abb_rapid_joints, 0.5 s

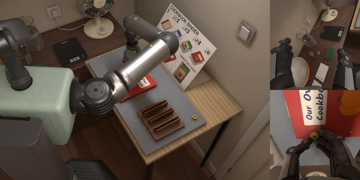R joints 99 48 -114 93 -73 6 9, 549 -323 68, -1 0 -100, -57 82 1, 8, tips 0 -14 145, 23 15 147, 0 12 146, -23 9 146. L joints 145 -11 133 143 70 -25 -167, 518 291 287, 79 -19 -58, -50 -75 -43, 126, tips 0 76 145, 23 -74 147, 0 -74 147, -23 -74 147. Torso joints 755. Base. Camera -448 -402 1195, 59 4 -81, 6 -100 0
T_ROB_R: MoveAbsJ [99.4,48.2,-113.6,92.6,-73.2,5.8,8.8], vmax, fine, tool0;
T_ROB_R: g_MoveTo 8.5;
T_ROB_R: Set_thumb [0.0,-14.3,144.8];
T_ROB_R: Set_index [23.0,14.7,146.8];
T_ROB_R: Set_middle [0.0,11.8,145.9];
T_ROB_R: Set_ring [-23.0,9.0,145.5];
T_ROB_L: MoveAbsJ [145.4,-11.2,132.7,143.3,70.2,-25.1,-167.4], vmax, fine, tool0;
T_ROB_L: g_MoveTo 126.1;
T_ROB_L: Set_thumb [0.0,75.7,144.9];
T_ROB_L: Set_index [23.0,-74.1,146.5];
T_ROB_L: Set_middle [0.0,-74.1,146.5];
T_ROB_L: Set_ring [-23.0,-74.1,146.5];
Set_torso [754.9];
Set_base [0.0,0.0,0.0];

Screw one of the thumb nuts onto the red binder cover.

T_ROB_R: MoveAbsJ [99.8,49.4,-114.3,91.9,-72.7,6.0,67.8], vmax, fine, tool0;
T_ROB_R: g_MoveTo 0.0;
T_ROB_R: Set_thumb [0.0,-10.3,143.1];
T_ROB_R: Set_index [23.0,10.5,145.1];
T_ROB_R: Set_middle [0.0,9.3,145.0];
T_ROB_R: Set_ring [-23.0,8.9,145.6];
